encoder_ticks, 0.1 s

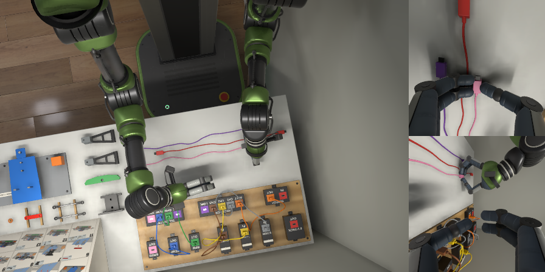R joints -3 12 103 35 -109 -82, 508 -3 115, -10 95 -30, -13 28 95, 14, tips 0 -16 129, 12 15 131, -12 15 131. L joints -16 -14 127 -11 -75 -164, 416 148 0, 0 0 -100, 100 2 0, 8, tips 0 13 129, 12 -12 130, -12 -12 131. Torso joints 575. Base. Camera 461 -22 1401, -7 2 -100, 18 98 0
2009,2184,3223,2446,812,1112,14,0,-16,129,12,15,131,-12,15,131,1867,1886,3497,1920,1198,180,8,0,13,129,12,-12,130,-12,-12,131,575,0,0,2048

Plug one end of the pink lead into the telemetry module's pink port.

2009,2184,3223,2446,812,1112,14,0,-16,129,12,15,131,-12,15,131,1868,1890,3494,1922,1195,179,0,0,7,126,12,-8,129,-12,-7,129,575,0,0,2048
